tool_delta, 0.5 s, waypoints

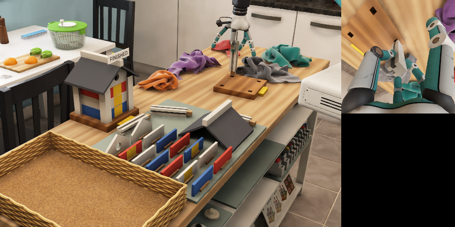R 289 539 1717, -4 100 3, 46 -1 89, 25, tips 0 -21 146, 89 -29 145, 12 16 146, -13 16 146, -94 -31 144. Base. Camera 696, 1 45 89, 100 -1 0

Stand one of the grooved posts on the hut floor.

R501501502504499500485t500509496i500500500m499493497r502492496l500500500 B500500500
